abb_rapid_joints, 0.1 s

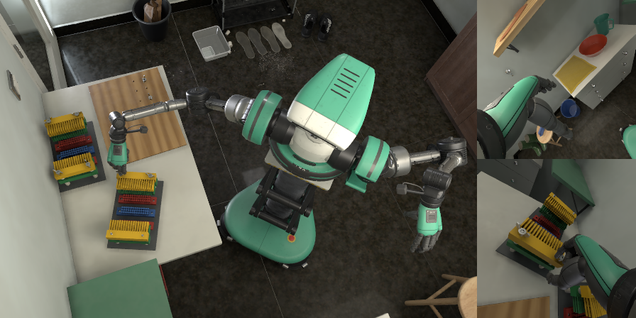R joints -18 57 45 72 87 -81 -63, 320 -649 150, 0 0 -100, 92 40 0, 24, tips 15 19 124, 15 71 125, 7 43 74, -10 40 66, -21 39 60. L joints 93 129 -34 140 109 -98 44, 196 401 482, 1 0 -100, -87 -50 -1, 96, tips 15 12 123, 21 -106 124, 4 -106 125, -13 -107 122, -28 -104 102. Torso joints 334. Base. Camera 783 -34 1766, -40 -12 -91, -43 90 7
T_ROB_R: MoveAbsJ [-18.0,57.2,45.1,71.7,87.1,-80.6,-63.1], vmax, fine, tool0;
T_ROB_R: g_MoveTo 23.7;
T_ROB_R: Set_thumb [14.7,18.5,124.3];
T_ROB_R: Set_index [14.8,71.0,125.0];
T_ROB_R: Set_middle [6.7,43.4,74.3];
T_ROB_R: Set_ring [-9.9,40.3,65.9];
T_ROB_R: Set_little [-21.1,39.4,59.6];
T_ROB_L: MoveAbsJ [92.7,129.4,-34.0,139.6,108.6,-97.5,44.3], vmax, fine, tool0;
T_ROB_L: g_MoveTo 96.0;
T_ROB_L: Set_thumb [15.1,12.0,123.1];
T_ROB_L: Set_index [21.1,-105.7,124.2];
T_ROB_L: Set_middle [4.0,-106.2,125.3];
T_ROB_L: Set_ring [-12.5,-106.9,121.5];
T_ROB_L: Set_little [-28.1,-104.4,102.2];
Set_torso [333.9];
Set_base [0.0,0.0,0.0];

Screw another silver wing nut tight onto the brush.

T_ROB_R: MoveAbsJ [-11.2,61.5,36.2,65.0,89.5,-78.5,-64.4], vmax, fine, tool0;
T_ROB_R: g_MoveTo 25.0;
T_ROB_R: Set_thumb [14.8,18.6,124.3];
T_ROB_R: Set_index [15.2,72.7,125.1];
T_ROB_R: Set_middle [6.6,43.5,73.6];
T_ROB_R: Set_ring [-10.0,40.3,65.6];
T_ROB_R: Set_little [-21.6,39.3,59.1];
T_ROB_L: MoveAbsJ [92.4,129.1,-33.7,139.6,108.6,-97.6,44.6], vmax, fine, tool0;
Set_base [-0.1,0.2,0.0];
